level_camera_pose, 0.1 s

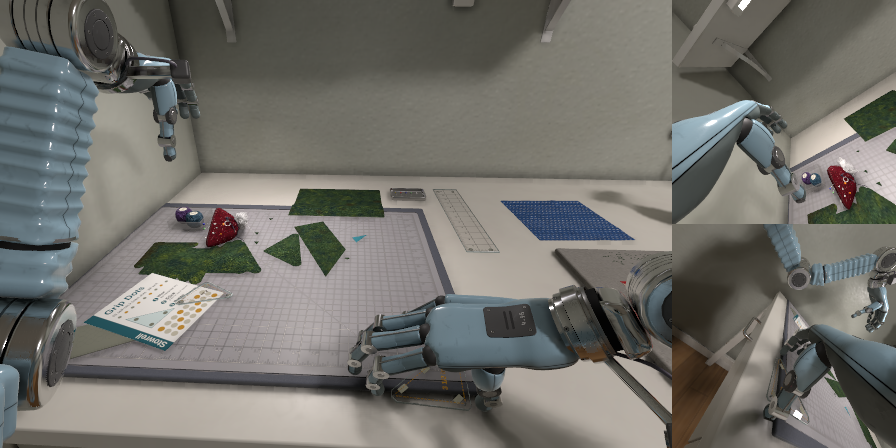R 104 350 262, -3 98 21, -98 -6 18, 108, tips 16 28 126, 25 145 127, 7 174 125, -13 171 118, -28 156 103. L -247 129 562, -2 97 25, 8 25 -96, 108, tips 16 -23 126, 25 -155 127, 7 -155 127, -11 -156 122, -28 -156 103. Head 3 28. Camera 373, 0 47 88, 100 0 0
R526588315497598521402494518108t500500500i500500500m500500500r500500500l500500500 L438532390498597525508525404108t500500500i500500500m500500500r500500500l500500500 E500500

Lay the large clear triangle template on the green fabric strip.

R526588316498598521402494518108m500499500
